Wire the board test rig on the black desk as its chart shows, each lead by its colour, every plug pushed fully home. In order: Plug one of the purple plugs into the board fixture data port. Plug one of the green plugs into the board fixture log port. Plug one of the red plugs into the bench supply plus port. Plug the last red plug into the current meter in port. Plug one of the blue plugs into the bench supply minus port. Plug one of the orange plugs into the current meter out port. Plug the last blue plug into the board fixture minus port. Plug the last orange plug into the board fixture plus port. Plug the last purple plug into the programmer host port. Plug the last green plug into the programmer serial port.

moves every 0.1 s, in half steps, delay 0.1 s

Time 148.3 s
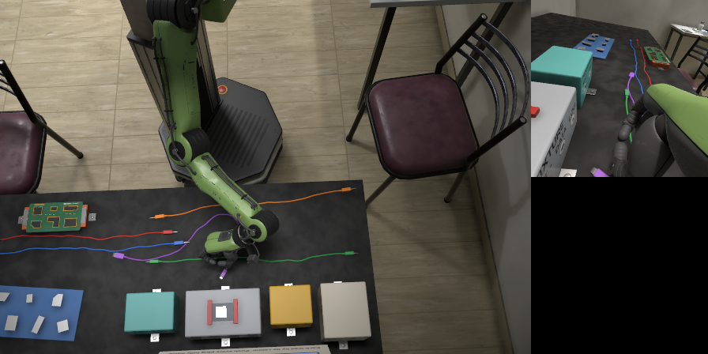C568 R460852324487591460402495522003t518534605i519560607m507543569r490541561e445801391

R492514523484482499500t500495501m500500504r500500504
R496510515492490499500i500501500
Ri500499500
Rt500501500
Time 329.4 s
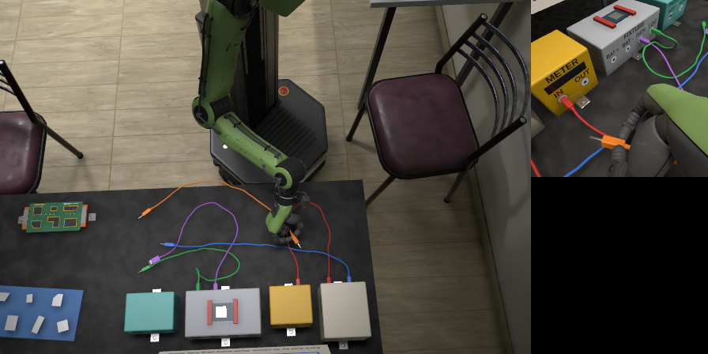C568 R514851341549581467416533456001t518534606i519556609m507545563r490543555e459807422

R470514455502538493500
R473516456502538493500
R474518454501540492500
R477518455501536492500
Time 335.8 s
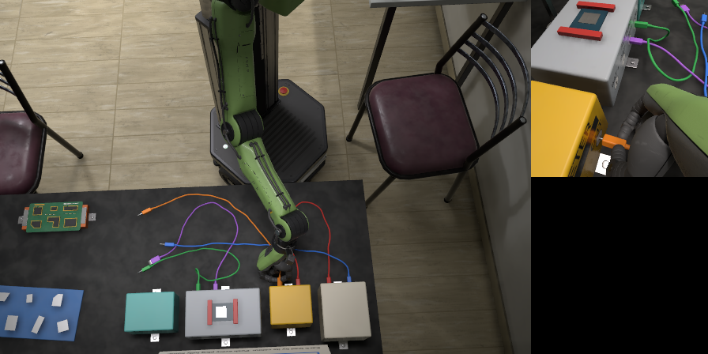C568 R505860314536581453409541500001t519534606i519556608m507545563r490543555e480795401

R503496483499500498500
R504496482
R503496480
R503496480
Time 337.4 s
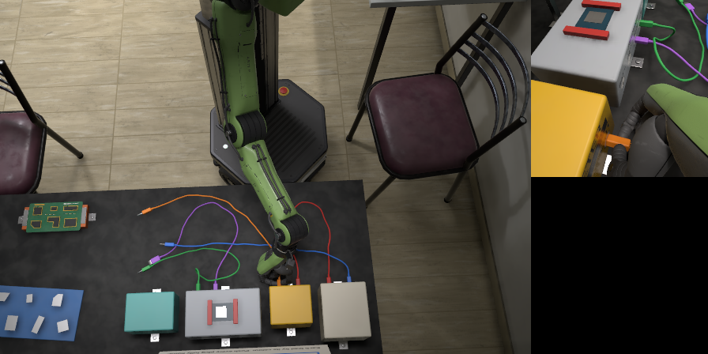C568 R505860311537580453409542500000t518535606i519556608m507545563r490543555e482793399

Rt500498500i500502500
R501494502501500502500t500496500i500504500
R500488507t500495500i499504500
R498480514501498504500t499489501i498514499m500499505r500498505
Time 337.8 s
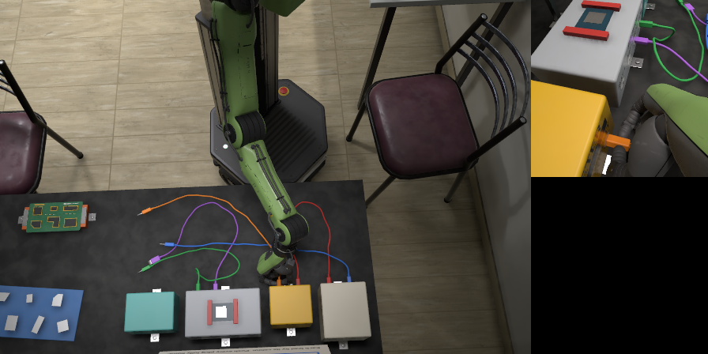C568 R505860311537581453409542500004t518533606i519559609m507545563r490543555e482794400

R497474522502498506500t498483504i497523498m500499506r500499506
R494470532505494511500t497484511i497525511m500500506r500500507
R493470538509490513500t498482516i498518517m500500506r500499505
R491478541513486515500t500487513i500508514m500500505r500499504
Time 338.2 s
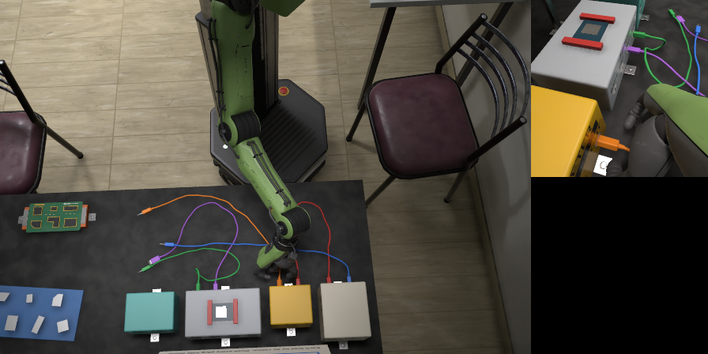C568 R504855316534583455407537499032t516516611i515582611m507544568r490542561e477796402

R489488543516486515500i501502505r500499503
R488494541517484517500i501501501m499500502
R488498541519484516500t499499500
R489502543518484514500t499499500m500500501
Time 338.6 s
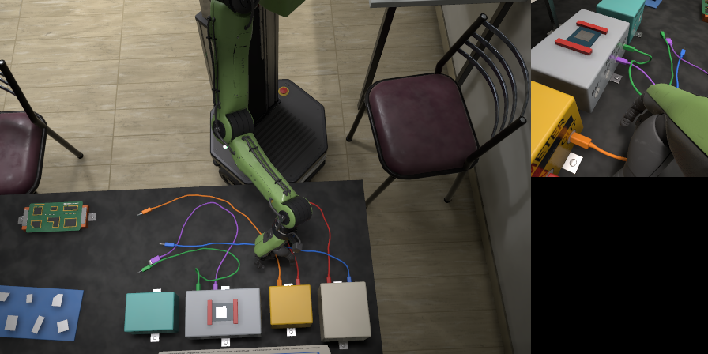C568 R502852325528591468404527493050t516503624i515591625m506544573r490540566e473798405

R489504545518484514500
R487502547518484514500
R487502547518484514500
R487502547517486513500
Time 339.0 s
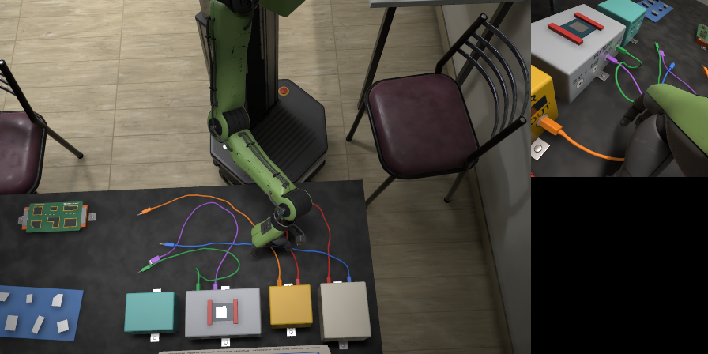C568 R499852335521596482403518484051t515502624i515592625m506544574r490540566e470800408

R487502544515488511500
R490500534510492507500
R493498525
R498498514501500502500
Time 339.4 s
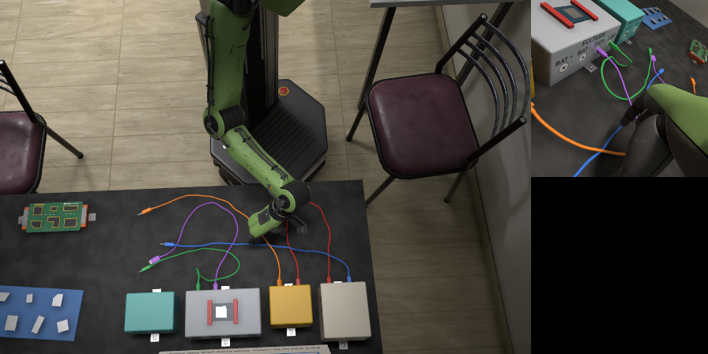C568 R496852344515599494403513477051t515502624i515592625m506544574r490540566e467802411

hold
hold
hold
B500500501
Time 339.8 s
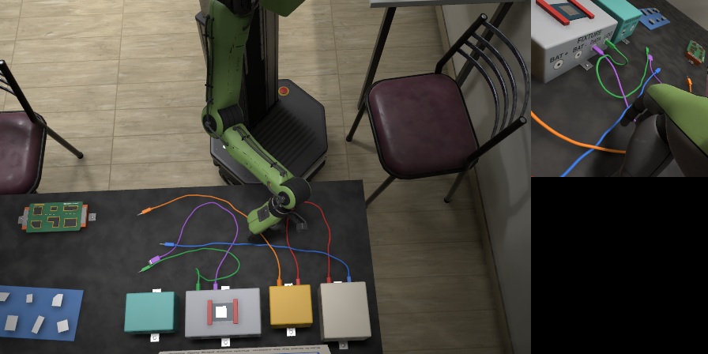C568 R495852346514599495403512477051t515502624i515592625m506544574r490540566e467803412

B500500505
B500500513
B500500524
B500500534
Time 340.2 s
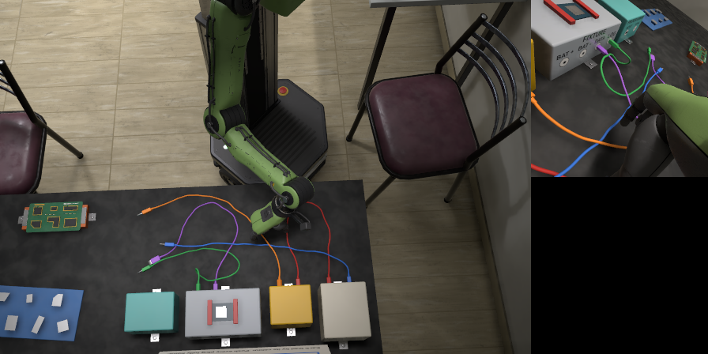C568 R499852346514599495404512475051t515502624i515592625m506544574r490540566e468803412

R503498500 B500500544
B500500552
B500500559
B500500565
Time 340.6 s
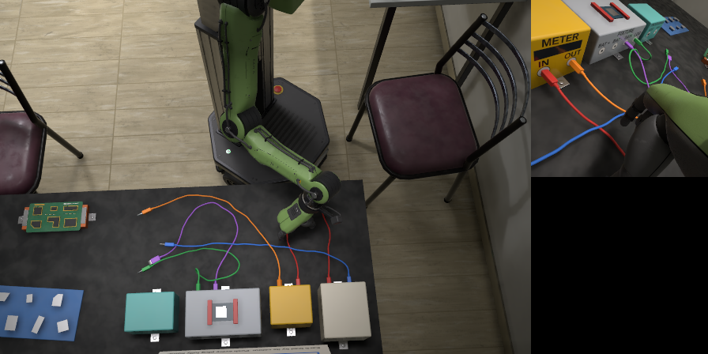C568 R523852348515599497409513461051t515502624i515592625m506544574r490540566e483803408

R500500500500498500500 B500500572
B500500577
R501500502 B500500581
B500500583
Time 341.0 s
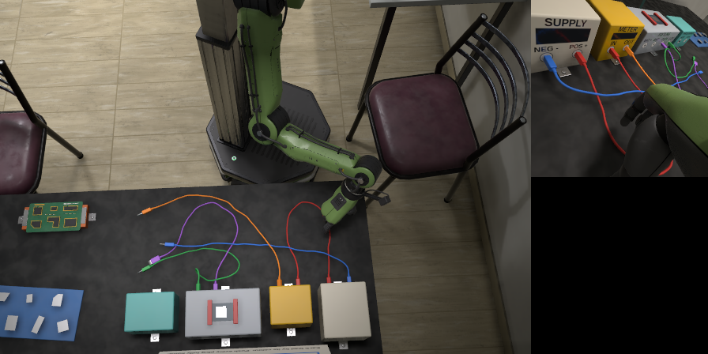C568 R556852358515599501420513441051t515502624i515592625m506544574r490540566e503803408

B500500585
B500500585
B500500584
B500500581
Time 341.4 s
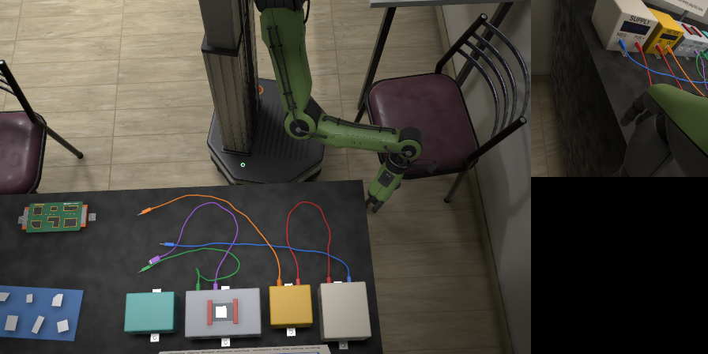C568 R585852375515599504435513425051t515502624i515592625m506544574r490540566e520803411

B500500579
B500500574
B500500568
B500500561
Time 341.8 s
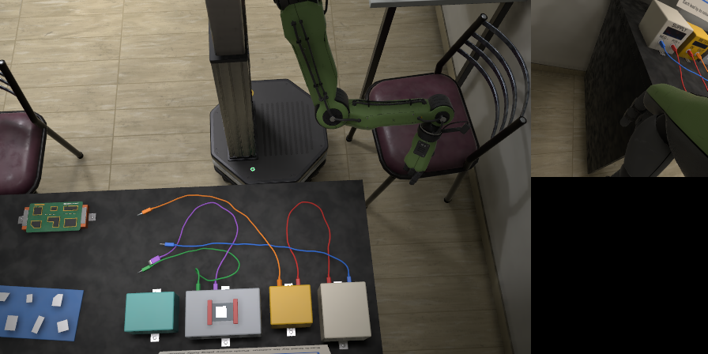C568 R611852398513599507453513413051t515502624i515592625m506544574r490540566e540803420

B500500553
B500500545
R500500500 B500500536
R499500498 B500500527
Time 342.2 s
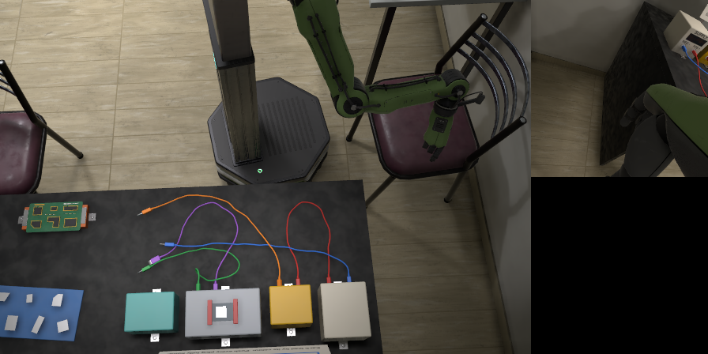C568 R625852416512599509466513407051t515502624i515592625m506544574r490540566e552803428

B500500517
R499500498500502500500 B499500507
B494500494
B485501479
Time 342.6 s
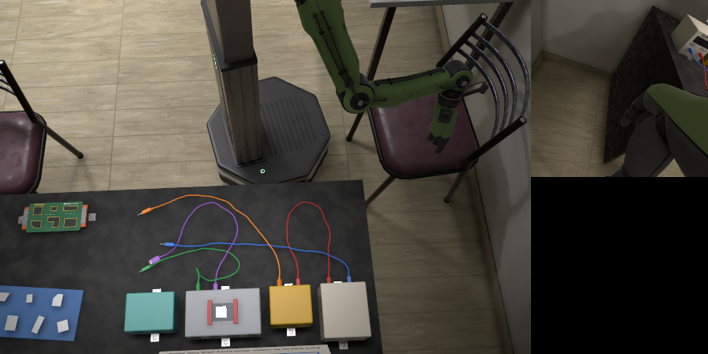C568 R627852421512599509469512406051t515502624i515592625m506544574r490540566e555803430

B475501463
R493496498 B465502451
B457502441
R496498498 B451503432
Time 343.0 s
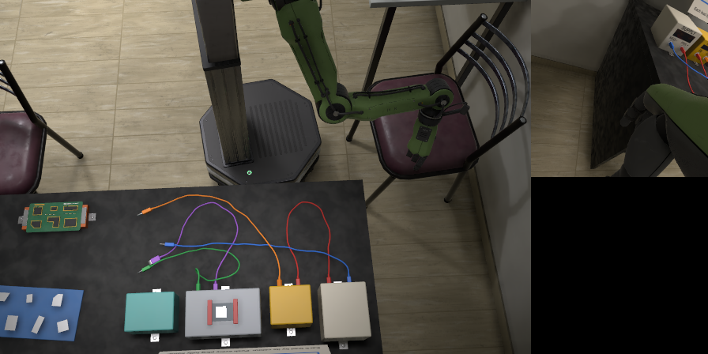C568 R607852404512599507459512410051t515502624i515592625m506544574r490540566e541803423

B447504426
R497500500500500500500 B446504424
B446504426
B448504430
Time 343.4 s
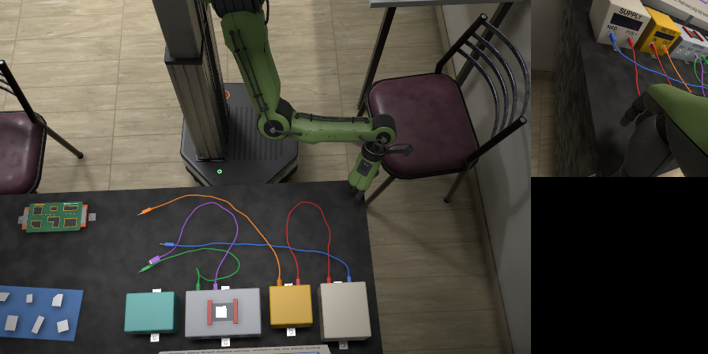C568 R561852378514599505440512421051t515502624i515592625m506544574r490540566e502803412

B453503437
R501498502 B461502447
B470502459
R506500501 B480501472
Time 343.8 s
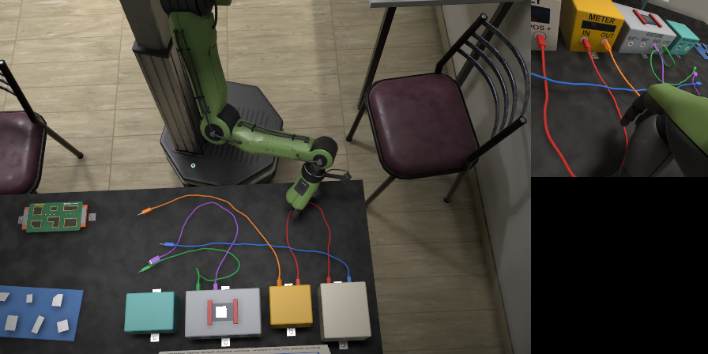C568 R520852365515599502427512432051t515502624i515592625m506544574r490540566e466803408

B490501488
R506500501
hold
hold
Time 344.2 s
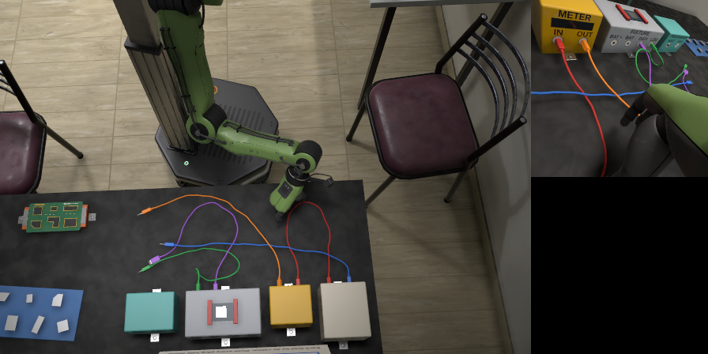C568 R513852364515599502425512435051t515502624i515592625m506544574r490540566e456803409

hold
R482498499502494506500 B500500500
R465500496502488513500
R444502491504482522500
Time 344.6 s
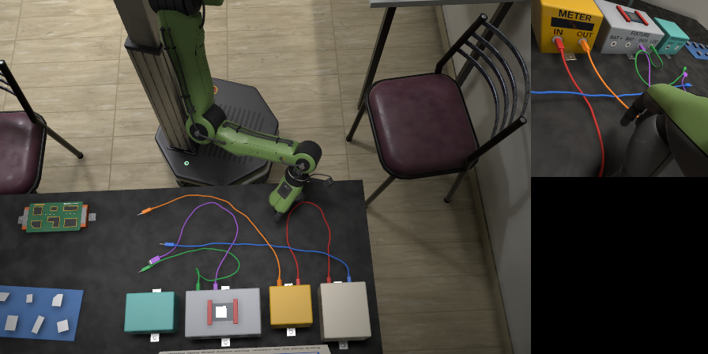C568 R511852364512599503427510433051t515502624i515592625m506544574r490540566e456802409

R428502486504480526500
R421500483504478529500
R419500485505478531500
R421500486508478531500
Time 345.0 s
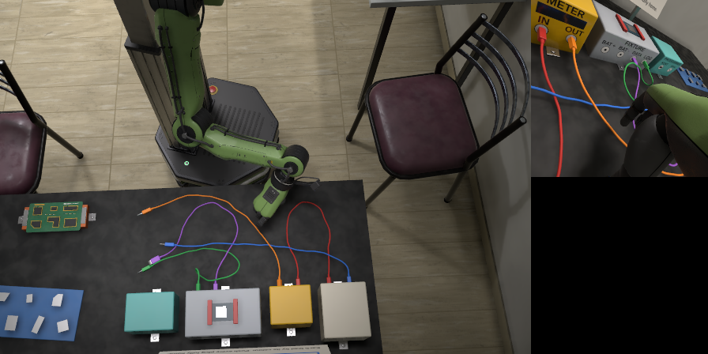C568 R493852361489599506438498422051t515502624i515592625m506544574r490540566e445801405

R422500485508478531500
R422498485508480531500
R423496482509480533500
R425494483511480532500
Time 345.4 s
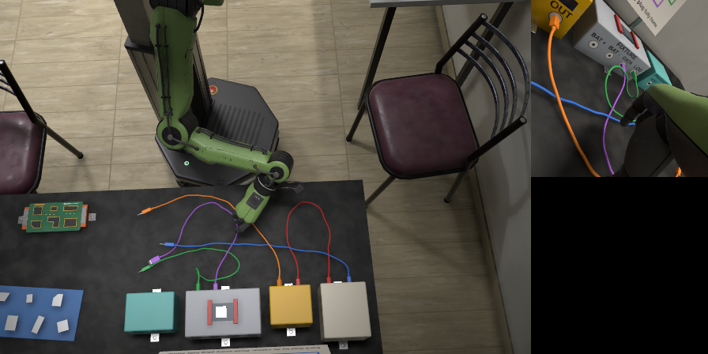C568 R478852358469595509450491414051t515502624i515592625m506544574r490540566e438799403

R425492483511482532500
R427492482512484533500
R426492480514484532500
R429490478514486532500
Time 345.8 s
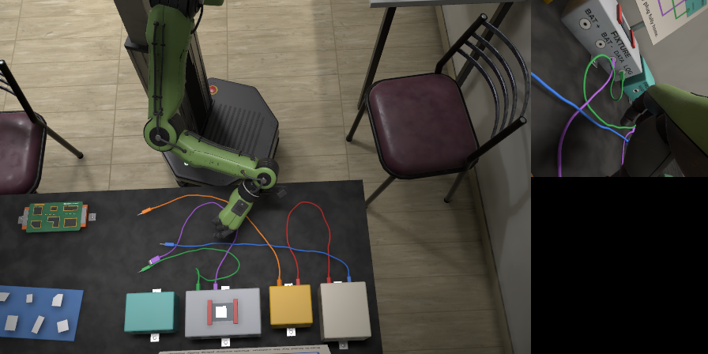C568 R462850354446584511464489407051t515502624i515592625m506544574r490540566e430795400

R428490476515488534500
R428490473518492534500
R430492472519494533500
R432494471521498532500
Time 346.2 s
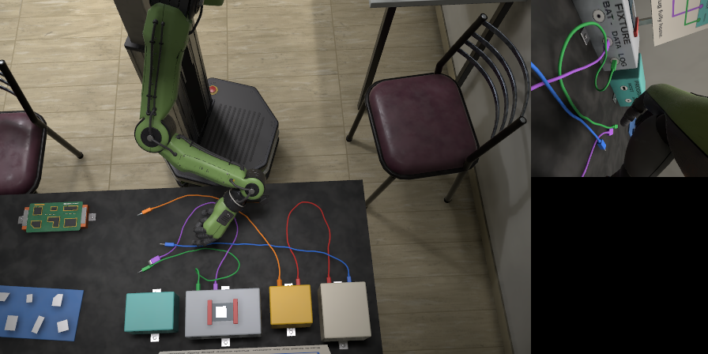C568 R446848349427567515474493404051t515502624i515592625m506544574r490540566e426791397

R432496471521502529500
R438502473522510526500
R446512480524516519500
R462526493525522514500
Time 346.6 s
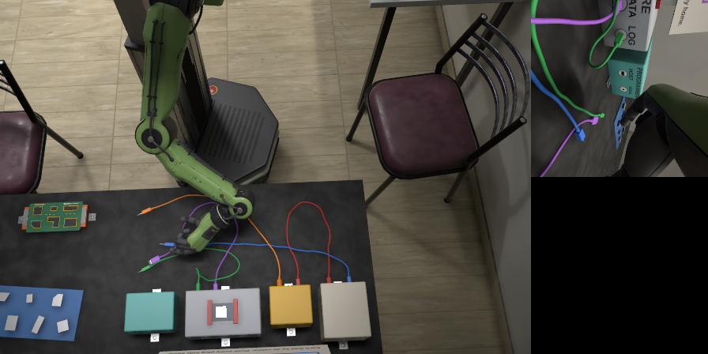C568 R432847344417548528470503405051t515502624i515592625m506544574r490540566e427789395

R478532507525526507500
R495532516518522501500
R504526519513516498500
R504514512506508498500
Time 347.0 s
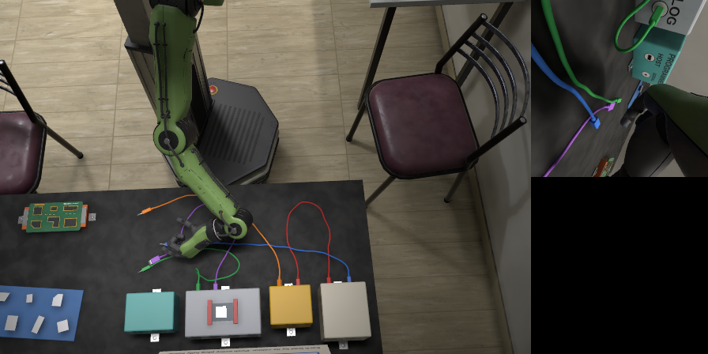C568 R428853346421538548455516412051t515502624i515592625m506544574r490540566e438791395

hold
R500502500500500500500
hold
hold
R498500504497490500500
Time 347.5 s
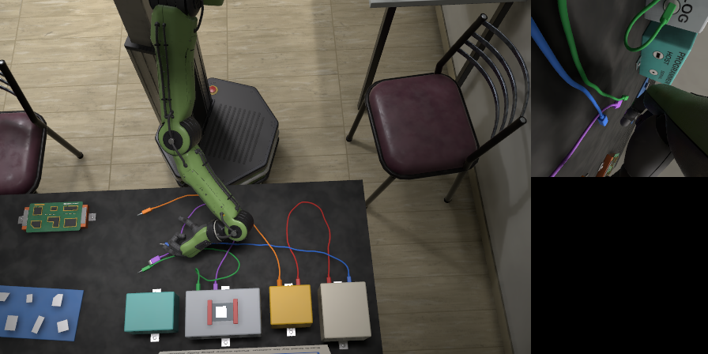C568 R429855347422538551453519414051t515502624i515592625m506544574r490540566e441792395

R495502506493478500500
R488504511492470499500
R487502512492466496500
R487502512495462494500
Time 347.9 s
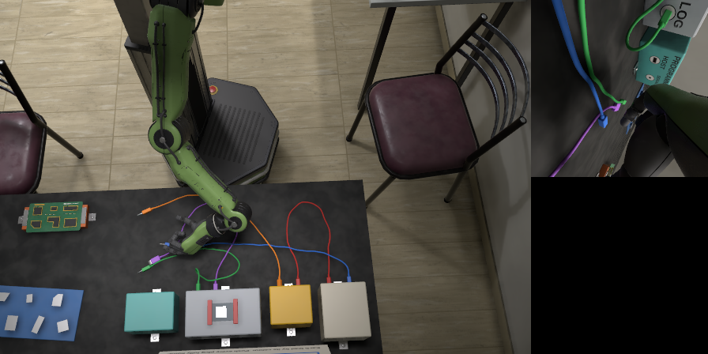C568 R428855348417540538465515408051t515502624i515592625m506544574r490540566e432793397

R488504511497462492500
R487506509499464491500
R489508508501468492500
R492518506504480492500
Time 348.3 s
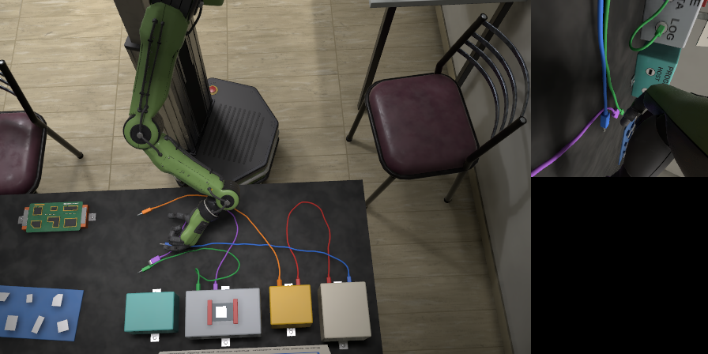C568 R425856349412545514492513401051t515502624i515592625m506544574r490540566e416789399

R497526502505492494500
R500524500505500496500
R502518499503502498500
hold
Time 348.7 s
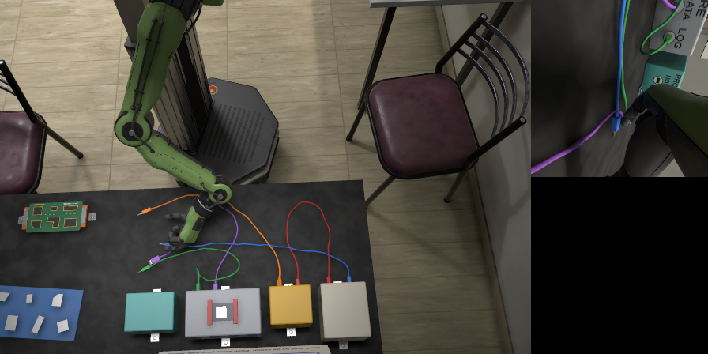C568 R423860349413549507502517401051t515502624i515592625m506544574r490540566e413788400

R500504503
R500500510
R501500519
R503498525499500498500
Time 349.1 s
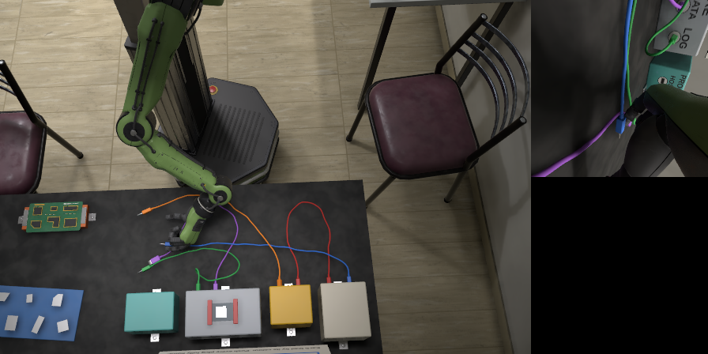C568 R424861351413549508501517402051t515502624i515592625m506544574r490540566e412789401

R504498526
R503500528500500497500
R503500528
R503500525502502499500
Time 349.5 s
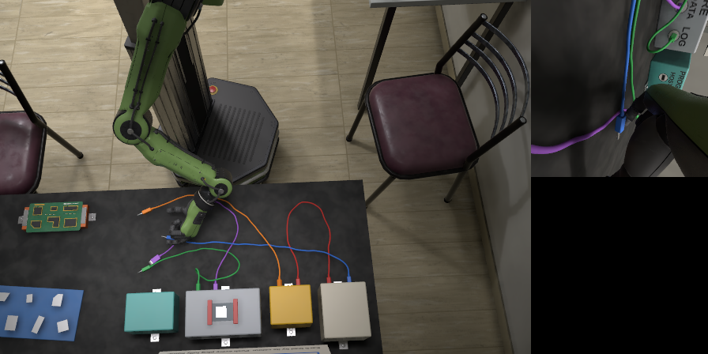C568 R424861355414551508501517402051t515502624i515592625m506544574r490540566e411789402

R503498520500502500500
R501486509498500501500
R501474502495498504500
R500470497495498506500
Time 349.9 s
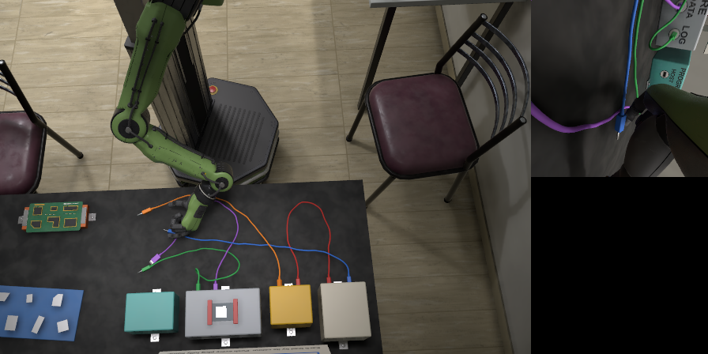C568 R425860359414551508501517401051t515502624i515592625m506544574r490540566e409789403

R502472499
R502482499497500502500
R500494500498500501500
hold
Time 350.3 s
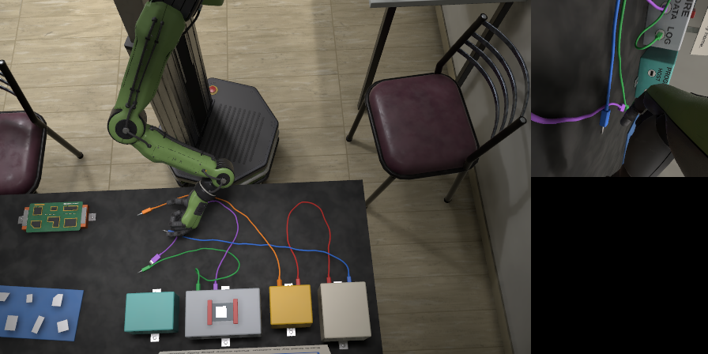C568 R425855359413549505502514401051t515502624i515592625m506544574r490540566e408786401

hold
R499498491497504500500t500502500i499495497
R499498481494506499500t501507494i501486483
R498498477492508499500t501511486i501487483
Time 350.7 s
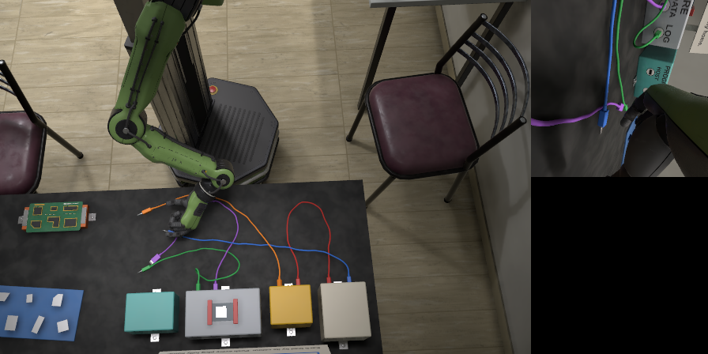C568 R425855358413549506500513401048t515503624i515588623m506544574r490540566e408786401

R497500480492510499500t500511484i501491488
R497500480489514498500t501510488i501491497
R497502482488516497500t501511494i501489499
R497506485488516497500t501508498i501495500
